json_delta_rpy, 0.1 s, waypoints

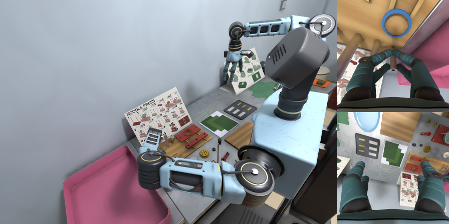R 349 -322 404, 0 0 -100, 0 100 0, 112, tips 19 -66 131, 19 66 131, -19 66 131, -19 -66 131. L 622 184 75, 42 5 -91, -12 99 0, 0, tips 19 5 130, 19 -8 131, -19 -14 131, -19 16 131. Base. Camera 43 489 832, 59 -54 -61, -76 -63 -17

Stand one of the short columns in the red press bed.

{"right": {"position": {"x": -0.4, "y": 0.7, "z": 0.3}, "rotation": {"roll": 0.0, "pitch": -0.1, "yaw": 0.0}}, "left": {"position": {"x": -0.4, "y": 0.1, "z": 32.4}, "rotation": {"roll": 0.2, "pitch": 0.0, "yaw": 0.0}, "thumb": {"thumb_x": 0.0, "thumb_y": -2.5, "thumb_z": -1.2}, "index": {"index_x": 0.0, "index_y": 3.8, "index_z": -1.6}, "middle": {"middle_x": 0.0, "middle_y": 5.9, "middle_z": -2.6}, "ring": {"ring_x": 0.0, "ring_y": -5.4, "ring_z": -1.9}}, "base": {"forward": -0.1, "left": -0.1, "turn_left": 0.0}}
